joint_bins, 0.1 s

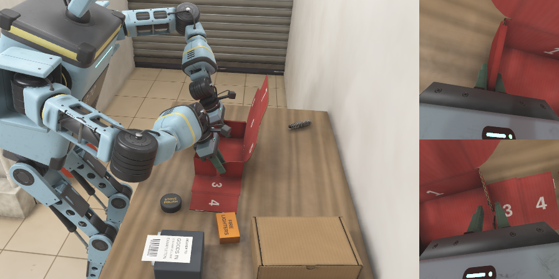R joints 102 33 -98 108 47 -76 87, 537 -127 47, 47 -3 -88, -6 -100 0, 26. L joints 119 23 -125 103 53 -55 96, 548 106 22, 47 -2 -88, -4 -100 0, 10. Torso joints 428. Base. Camera 560 -1042 799, -6 82 -58, 100 7 1

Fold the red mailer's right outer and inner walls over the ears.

133 132 133 129 142 125 120 60 127 128 128 127 128 128 128 18 128 128 128 128
